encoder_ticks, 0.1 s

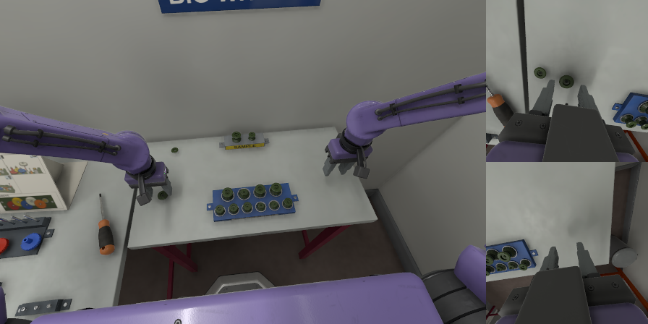R joints 151 29 1 121 -35 -42 36, 423 -311 92, 0 0 -100, 1 -100 0, 38. L joints 134 26 19 118 -51 -42 62, 430 217 42, 0 0 -100, 1 -100 0, 48. Torso joints 733. Base. Head -6 57. Camera 120 -7 636, 55 -6 -83, -10 -99 0
3768,2374,2057,3424,1648,1568,2462,38,3575,2341,2260,3391,1472,1574,2758,48,733,0,0,2048,1983,2692

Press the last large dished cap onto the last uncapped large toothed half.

3767,2374,2057,3424,1648,1568,2462,38,3554,2331,2257,3381,1458,1593,2761,48,733,0,0,2048,1982,2692
